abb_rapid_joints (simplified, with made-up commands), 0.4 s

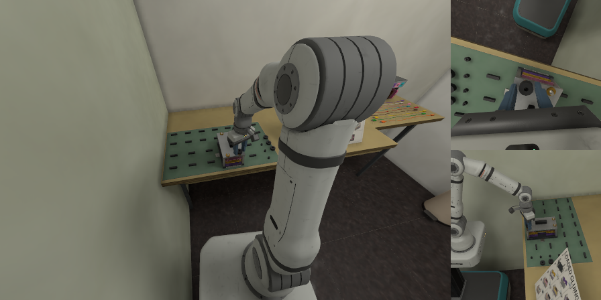R joints -3 11 118 0 51 156, 484 26 951, 0 1 -100, -46 89 1, 35. Torso joints 423. Camera 4 142 1456, 69 -7 -72, -10 -99 0
MoveAbsJ [-3.3,11.1,118.0,0.4,51.1,155.9], v10, fine, tool0;
g_MoveTo 34.7;
Set_torso [422.9];

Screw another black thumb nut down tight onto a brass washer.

MoveAbsJ [-1.1,11.1,114.1,0.4,55.0,149.7], v80, fine, tool0;
g_MoveTo 37.7;
